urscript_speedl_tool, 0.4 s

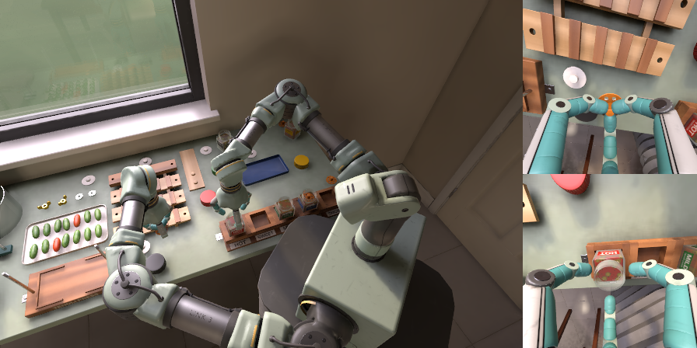R -80 828 530, 0 100 0, 97 0 -22, 60, tips 0 -37 141, 33 19 141, -33 19 141. L -309 844 488, 0 100 0, 46 0 89, 7, tips 0 11 132, 10 -6 132, -10 -5 131. Base. Camera 929, 1 76 65, 100 -1 0

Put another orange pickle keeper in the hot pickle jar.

speedl(in_tool([0.142, 0.041, -0.039, 0.01, 0.00, 0.61]), a=5) # right
rq_move(143) # right
set_thumb([0.000, -0.005, 0.002]) # right
set_index([0.002, 0.001, 0.003]) # right
set_middle([0.000, 0.000, 0.000]) # right
speedl(in_tool([-0.086, 0.064, -0.024, 0.00, 0.00, 0.28]), a=5) # left
rq_move(255) # left
set_thumb([0.000, 0.000, 0.000]) # left
set_index([0.000, 0.000, 0.000]) # left
set_middle([0.000, 0.000, 0.000]) # left
set_base([0.000, 0.000, 0.000])
